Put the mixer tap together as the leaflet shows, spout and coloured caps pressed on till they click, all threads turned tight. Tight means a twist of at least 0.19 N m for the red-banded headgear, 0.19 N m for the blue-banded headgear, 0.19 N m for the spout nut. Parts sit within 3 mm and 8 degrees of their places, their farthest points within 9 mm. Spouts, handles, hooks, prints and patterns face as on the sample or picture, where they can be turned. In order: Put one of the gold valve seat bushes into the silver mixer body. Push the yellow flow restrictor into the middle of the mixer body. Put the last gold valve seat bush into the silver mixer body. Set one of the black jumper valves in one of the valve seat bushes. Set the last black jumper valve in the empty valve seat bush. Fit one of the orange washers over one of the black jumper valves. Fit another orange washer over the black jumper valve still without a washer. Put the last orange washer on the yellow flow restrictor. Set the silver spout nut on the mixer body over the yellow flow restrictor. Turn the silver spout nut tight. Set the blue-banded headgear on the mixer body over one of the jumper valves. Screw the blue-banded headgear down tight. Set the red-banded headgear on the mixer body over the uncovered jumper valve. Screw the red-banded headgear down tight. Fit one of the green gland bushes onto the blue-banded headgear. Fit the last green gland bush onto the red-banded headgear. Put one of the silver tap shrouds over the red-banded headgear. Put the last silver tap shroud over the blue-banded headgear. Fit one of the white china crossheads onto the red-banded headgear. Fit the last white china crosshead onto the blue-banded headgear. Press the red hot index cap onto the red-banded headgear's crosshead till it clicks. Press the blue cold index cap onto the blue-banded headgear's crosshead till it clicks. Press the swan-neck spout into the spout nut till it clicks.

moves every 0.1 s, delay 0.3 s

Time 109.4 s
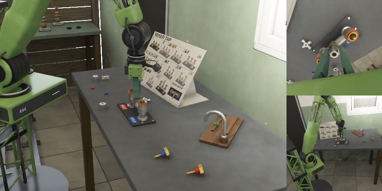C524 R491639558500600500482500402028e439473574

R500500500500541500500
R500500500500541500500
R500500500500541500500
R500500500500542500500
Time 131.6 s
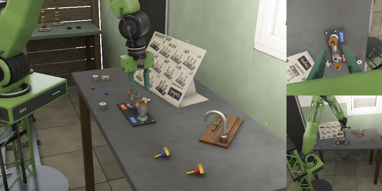C524 R495628544509600496411506455045e430468571

R508508471496483495500
R507508474497485495500
R506507476497486495500
R506505478497487496500
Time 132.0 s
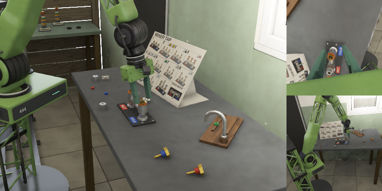C524 R498632532518598494426509433045e431471563

R506505480497488496500
R505506481498488496500
R504505482498488496500
R505505482497489496500
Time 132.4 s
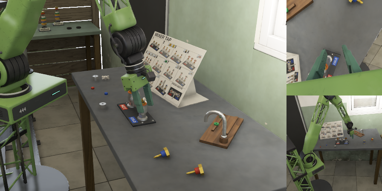C524 R501634521525597495442511420045e433474555

R506505482497489497500
R505505480498488497500
R506505479498487496500
R506505478497487495500
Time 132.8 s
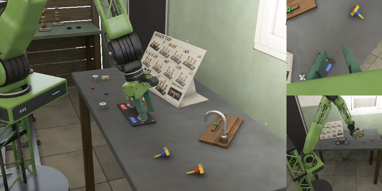C524 R503637514531595496456511411045e434476548

R506507477496485495500
R507508474496483495500
R508508472497482495500
R507507472497482495500
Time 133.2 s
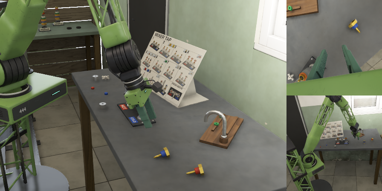C524 R505639505537593499475509404045e435480541

R507507472496483494500
R506507474496484494500
R505507477497486495500
R505505482498489496500
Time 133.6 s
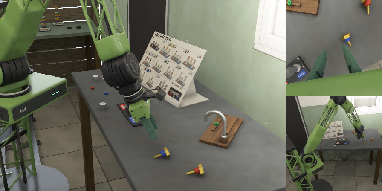C524 R508643493543590505501506400045e436486530

R503503487498492498500
R503502491499494498500
R502501494499496499500
hold
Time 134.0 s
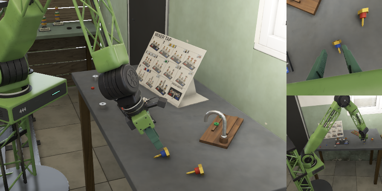C524 R510645484548587511520501402045e436491520

R500501499
hold
hold
hold
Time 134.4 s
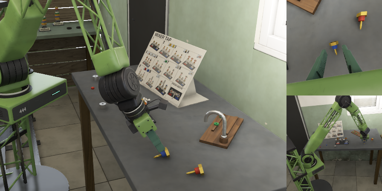C524 R511646482548587512525499403045e437493518

hold
R503505501
R506510502500499500500
R509514502
R509513502
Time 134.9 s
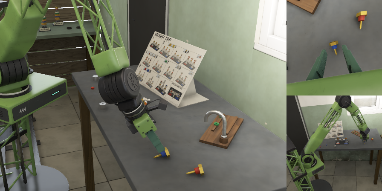C524 R511646482548587512525499403045e437493517

R508513502
R506512502
R504508502
R502504501
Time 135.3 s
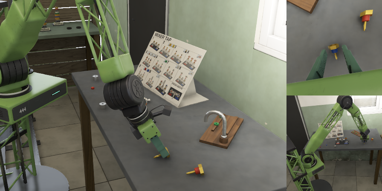C524 R515651483548587512526499403045e441497516

R501501500
hold
R500500500500500500476
hold
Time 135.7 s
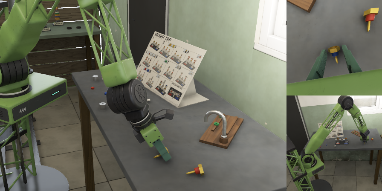C524 R516655483548587512526499403045e443499515

hold
hold
hold
hold
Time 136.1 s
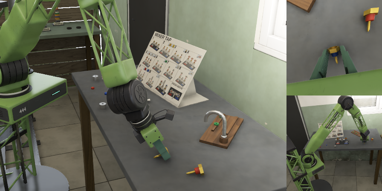C524 R516655483548587512526499403033e444500515

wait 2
R500494500
R500488500
R499482502500500501500
R498481505499500504500
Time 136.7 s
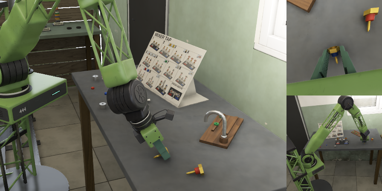C524 R516655483548587512526500403032e444500515

R496486510499500508500
R494493513498501511500
R494497514498501513500
R494497515498501513500
